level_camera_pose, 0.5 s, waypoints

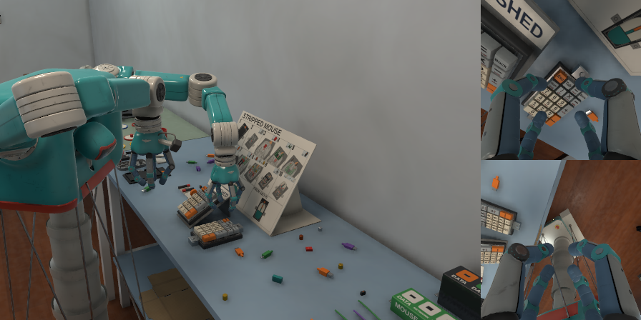R -204 440 980, 1 100 -1, -99 1 -12, 29, tips 0 -21 123, 22 0 123, 0 21 123, -21 0 123. L -39 611 1202, 0 100 -1, 89 0 46, 55, tips 0 32 123, 31 0 122, 0 -36 123, -36 0 123. Base. Camera 702, 0 37 93, 100 -1 0
R449610495501600499401501488029t500500500i500500500m500500500r500500500 L490653550500600499589500546055t500500500i500500500m500500500r500500500 B500500500

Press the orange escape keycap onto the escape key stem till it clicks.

Rm500501500 L486635546501600499592500538050t500499500i501500501m500504500r504500500
